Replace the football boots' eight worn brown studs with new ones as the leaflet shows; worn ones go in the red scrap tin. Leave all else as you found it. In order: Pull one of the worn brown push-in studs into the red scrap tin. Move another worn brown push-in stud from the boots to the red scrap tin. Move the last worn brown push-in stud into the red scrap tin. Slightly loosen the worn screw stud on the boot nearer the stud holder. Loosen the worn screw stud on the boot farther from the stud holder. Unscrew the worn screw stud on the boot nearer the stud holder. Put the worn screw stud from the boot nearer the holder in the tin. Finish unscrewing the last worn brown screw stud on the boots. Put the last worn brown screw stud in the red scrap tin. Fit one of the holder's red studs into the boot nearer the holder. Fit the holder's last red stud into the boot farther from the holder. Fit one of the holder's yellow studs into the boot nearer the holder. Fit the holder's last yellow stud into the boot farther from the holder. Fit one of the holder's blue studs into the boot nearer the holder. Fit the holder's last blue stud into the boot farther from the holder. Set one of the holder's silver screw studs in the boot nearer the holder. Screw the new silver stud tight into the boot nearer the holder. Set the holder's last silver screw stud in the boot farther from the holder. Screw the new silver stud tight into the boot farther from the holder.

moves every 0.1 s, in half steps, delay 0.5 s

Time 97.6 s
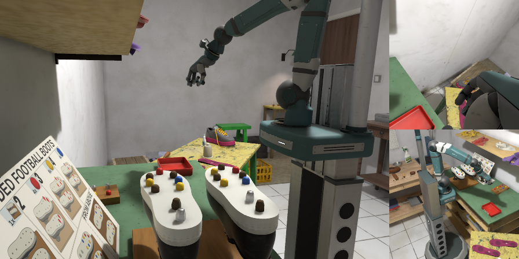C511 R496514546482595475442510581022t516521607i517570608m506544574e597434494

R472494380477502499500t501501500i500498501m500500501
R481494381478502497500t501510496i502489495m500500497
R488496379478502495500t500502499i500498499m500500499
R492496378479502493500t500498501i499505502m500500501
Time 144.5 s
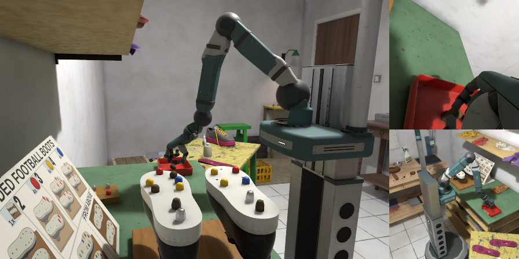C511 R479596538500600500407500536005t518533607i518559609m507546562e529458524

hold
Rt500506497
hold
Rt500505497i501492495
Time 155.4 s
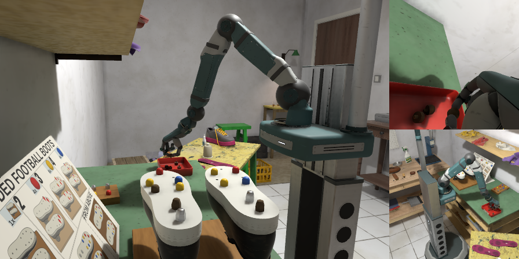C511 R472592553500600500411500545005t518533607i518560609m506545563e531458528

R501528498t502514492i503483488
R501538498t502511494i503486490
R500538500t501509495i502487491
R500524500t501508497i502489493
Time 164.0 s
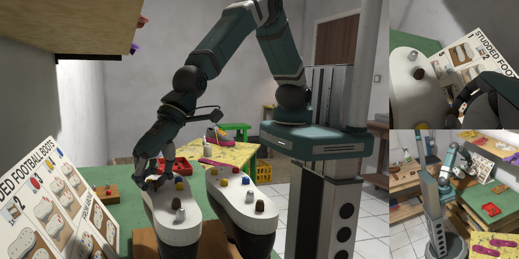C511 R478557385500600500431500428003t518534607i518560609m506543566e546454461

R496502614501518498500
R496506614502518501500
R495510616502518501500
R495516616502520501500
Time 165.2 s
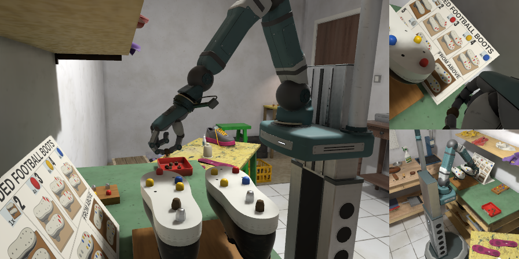C511 R479557442500600499411500454004t519534607i518560609m506544563e556439486

R505544611503526499500
R506546609503526499500
R508548609502528501500
R506550607502528501500i505476481m500501499
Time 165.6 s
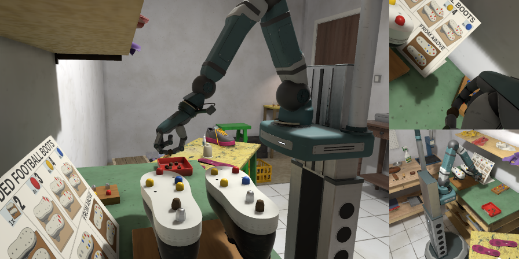C511 R480564464500600499405500470004t519534607i518560609m506544563e554439492

R506550609500528500500
R501550609502528501500
R499548611502530501500
R495544611502528501500
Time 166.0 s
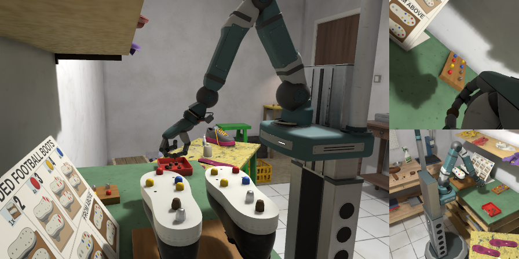C511 R481573485500600500401500488004t519534607i518560609m506544563e548441497

R489538610502528501500
R484530600500524500500
R479520586500520500500
R479510567502514501500
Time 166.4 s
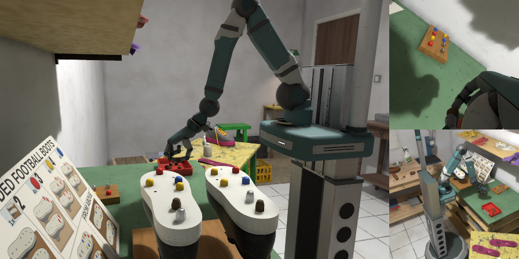C511 R483583506500600500400500509004t519534607i518560609m506545562e539446505

R483504547502508501500
R490500526
R496500511
Rt502522486i506476480
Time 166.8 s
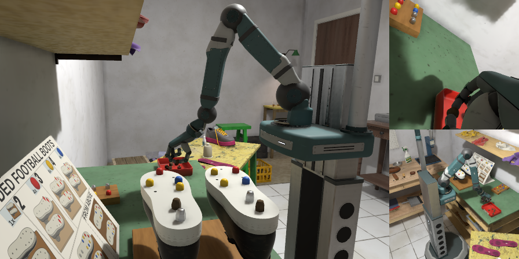C511 R481591527500600499404500528004t519534607i518560609m506545562e532453517

hold
R500502500t501521487i505477481
R495514503t501517490i505480485
R488528505t500513493i504483488
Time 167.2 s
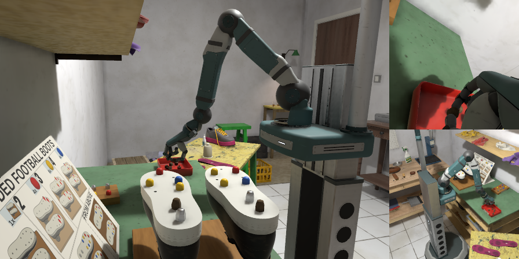C511 R478592537500600500406500534004t519534607i518560609m506545562e531455521

R491538503t499510495i503486490
R496538501t499509496i503487491
R500524500t499508497i502488492
Rt500507497i500489493
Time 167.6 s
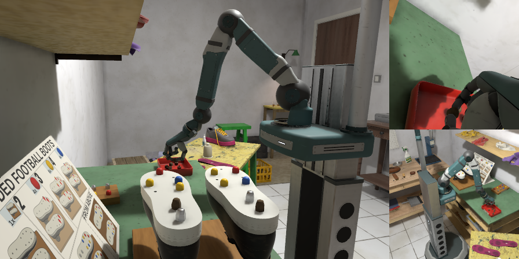C511 R478592537500600500406500534004t519534607i518560609m506545562e530455522

Ri501490493
Rt501506497i502491494
Rt500505498i501493496
Rt500502500i500497499
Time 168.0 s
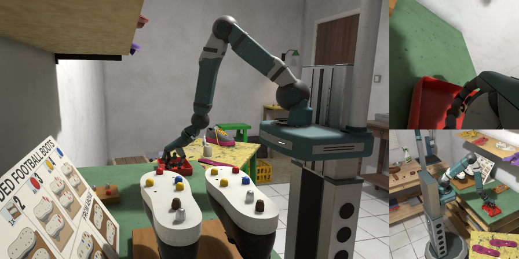C511 R476599538500600500406500534005t518533607i520560608m506545562e525461524

Rt500499500i500501500
Rt500496501i500503500
Rt499495501i499505500
hold
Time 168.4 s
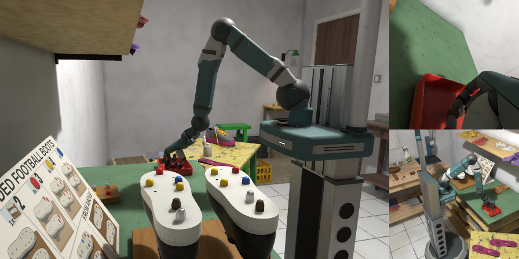C511 R476600538500600500406500534005t517532607i518559608m506545562e524462524

Rt500499499i500504500m500499504
Rm500499506
hold
R502490501m500500506
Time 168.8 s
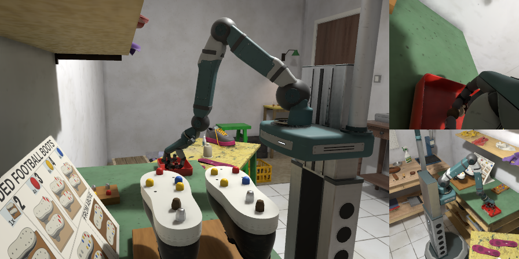C511 R476600538500600500406500534008t518531607i518561608m506545562e524462524

R502478501m500500506
R500464500m500499505
R502456494
R513458471500494500500
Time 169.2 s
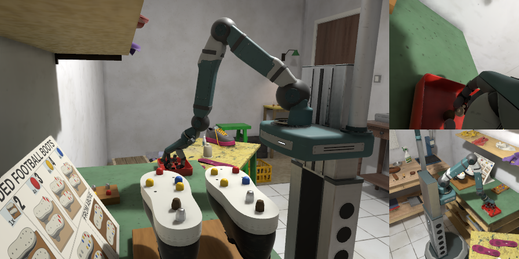C511 R476600538500600500406500534013t517528607i518566608m506544566e524462524

R524464445500488500500
R528462419500482500500
R524456403498478499500
R519450393498474499500
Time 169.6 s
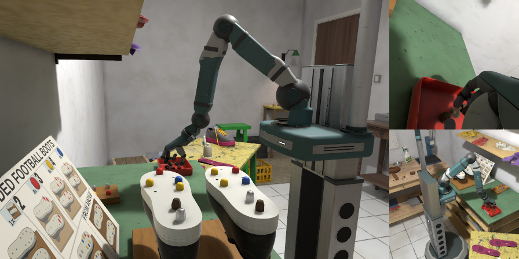C511 R476596538500600500406500534013t517528607i518566608m506544573e527459523

R513450391498472499500
R505450389500470500500
R500452387500470500500
R498452386499470497500
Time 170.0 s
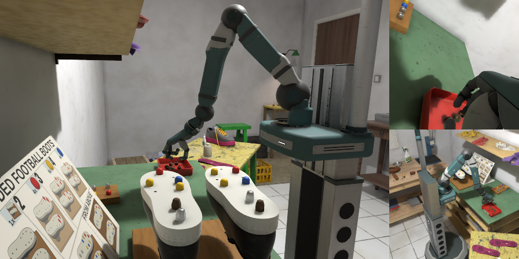C511 R480588528500600501404499527012t517528607i518566608m506543574e534451516

R497454384499470497500
R495454381498470499500
R495456381498470499500
R495458381498470499500
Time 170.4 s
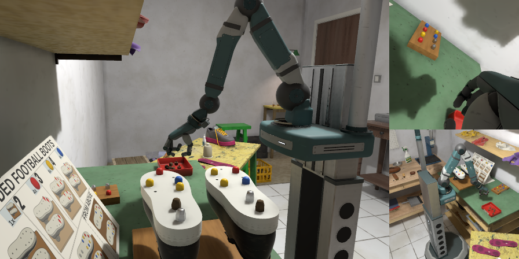C511 R483577507499600501400499508012t517528607i518566608m506543574e544443505

R496460379500470500500
R500464380498472499500
R502466379498474499500
R503468377498474499500
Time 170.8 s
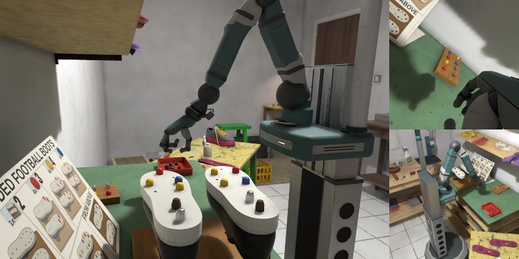C511 R482568485500600500401500486012t517528607i518566608m506543574e554439498

R505470376498474499500
R507474377498474499500
R511476378497476501500
R513478376497476501500
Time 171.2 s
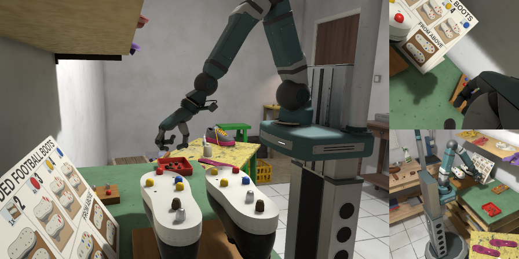C511 R481560462500600501406500466012t517528607i518566608m506543574e558438492

R515482377500476500500
R515484377500478500500
R517486378498480499500
R519490378498480499500
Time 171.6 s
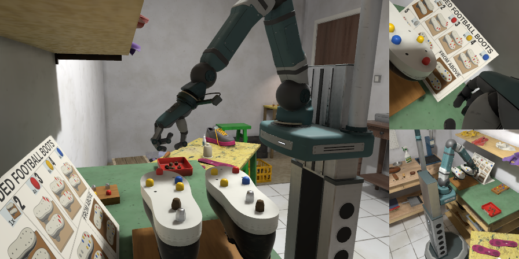C511 R481554438500600501414501450012t517528607i518566608m506543574e558438487

R521492379498482499500
R521496381498482499500
R520500383497482501500
R516502394497486501500
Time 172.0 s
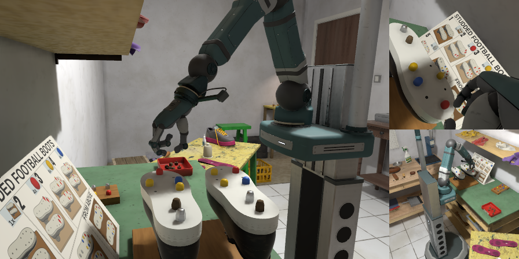C511 R483550414500600501423501436012t517528607i518566608m506543574e556441478

R513504410498488499500
R511504432500492500500
R507504452500494500500
R503502476
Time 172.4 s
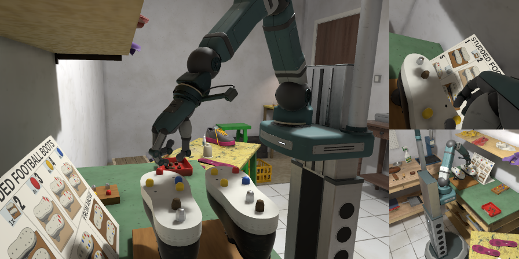C511 R487548389500600501432501426012t517528607i518566608m506543574e553447467

R502500492
R503498499497500501500
hold
R500500500
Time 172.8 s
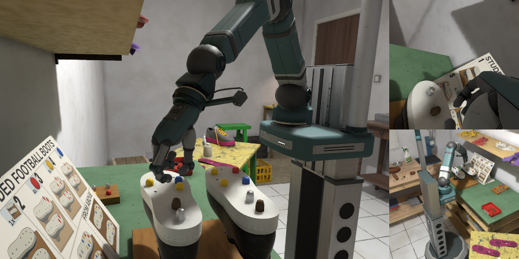C511 R489549370500600501439501420012t517528607i518566608m506543574e551454457

R500500500498504499500
R499502502488518492500
R499506504477534487500
R498508506470540482500
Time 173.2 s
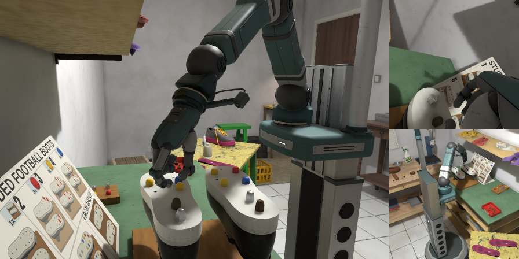C511 R489549367500600500440500420012t517528607i518566608m506543574e550455455

R499508504468542482500
R501508504466540481500
R501510504466540481500
R500510506465538479500
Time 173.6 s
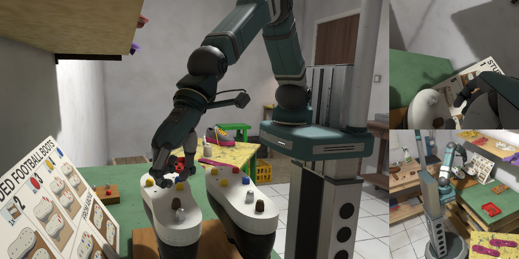C511 R490549367501600498439499421012t517528607i518566608m506543574e551455456

R499510504465538479500
R499508504465536479500
R501512504467532479500
R501522503479520485500
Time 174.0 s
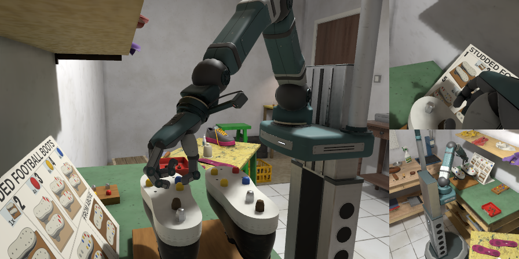C511 R490550367510596472416493446012t517528607i518566608m506543574e551453458

R500532500492508493500
R498532499
R500528500
R499516502
